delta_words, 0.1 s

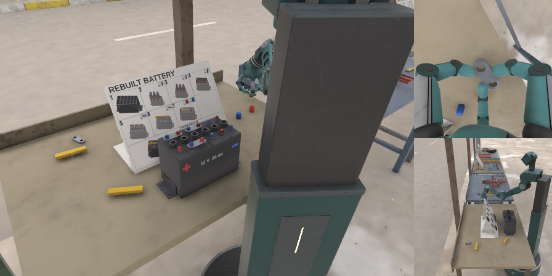R 209 625 1263, 0 100 1, 88 0 -48, 30, tips 0 -24 136, 22 13 136, -18 10 135. Base. Camera 664, 0 57 82, 100 -1 0

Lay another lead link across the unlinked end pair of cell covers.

R left 1 up 12 near 13 cw 6 close 14t500504498i491495495m505497497 B500500500
